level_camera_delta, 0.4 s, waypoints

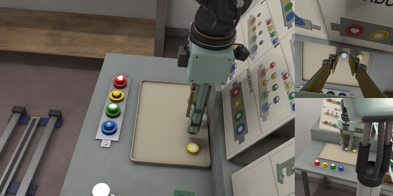R 136 581 533, -2 100 0, -7 0 -100, 41. Camera 635, 2 70 72, 100 -3 0

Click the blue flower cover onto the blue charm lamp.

R502522499500500498500
